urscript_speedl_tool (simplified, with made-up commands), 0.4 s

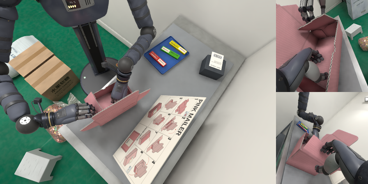R -197 655 133, 59 80 8, 72 -57 39, 54, tips 15 12 124, 21 80 125, 4 82 125, -12 83 121, -28 85 109. L -67 742 238, 0 100 0, 31 0 95, 45, tips 14 -15 124, 21 -75 124, 4 -74 125, -13 -78 121, -28 -80 109. Camera 1617, 6 94 34, 100 -7 0

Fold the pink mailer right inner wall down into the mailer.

right: speedl(in_tool([0.019, 0.023, 0.078, 0.41, 0.00, -0.10]), a=5)
right: rq_move(105)
right: set_thumb([0.000, 0.000, 0.000])
right: set_index([0.002, 0.005, -0.002])
right: set_middle([0.000, 0.000, 0.000])
right: set_ring([0.000, 0.000, 0.000])
right: set_little([0.000, 0.000, 0.000])
left: speedl(in_tool([0.001, 0.001, -0.001, 0.00, -0.01, 0.00]), a=5)
left: rq_move(137)
left: set_thumb([0.000, 0.000, 0.000])
left: set_index([0.000, 0.000, 0.000])
left: set_middle([0.000, 0.000, 0.000])
left: set_ring([0.000, 0.000, 0.000])
left: set_little([0.000, 0.000, 0.000])
